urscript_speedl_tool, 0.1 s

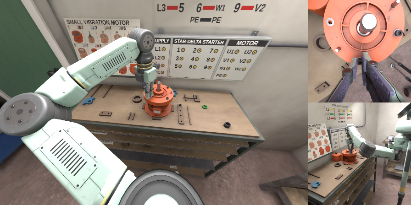R -32 332 418, 4 100 3, 72 -1 -69, 9. Base. Head 9 43. Camera 495, 0 68 73, 100 0 0

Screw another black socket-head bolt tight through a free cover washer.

speedl(in_tool([0.000, 0.000, 0.000, 0.00, 0.00, 2.01]), a=5)
rq_move(238)
set_base([0.000, 0.000, 0.00])
set_head([0.00, 0.00])
